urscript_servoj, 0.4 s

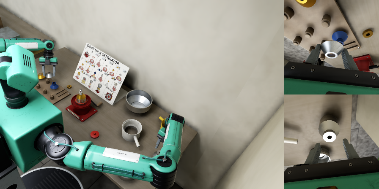R joints 109 66 -122 92 -77 89 -159, 528 -486 109, -27 -1 -96, 3 -100 1, 58. L joints 87 77 -96 97 111 -91 65, 472 462 102, -29 -30 -91, 72 -69 0, 56. Torso joints 570. Base. Camera -200 -720 1171, 63 38 -67, 62 -77 15
servoj([1.8971, 1.1449, -2.1324, 1.6050, -1.3485, 1.5586, -2.7744]) # right
rq_move(120) # right
servoj([1.5190, 1.3414, -1.6767, 1.6983, 1.9342, -1.5930, 1.1361]) # left
rq_move(126) # left
set_torso([0.570])
set_base([0.000, 0.000, 0.0000])

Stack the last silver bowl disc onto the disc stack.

servoj([1.6064, 1.2432, -1.6025, 1.8657, 2.0140, -1.6293, 1.4369]) # left
rq_move(133) # left
set_base([0.000, 0.000, -0.0001])
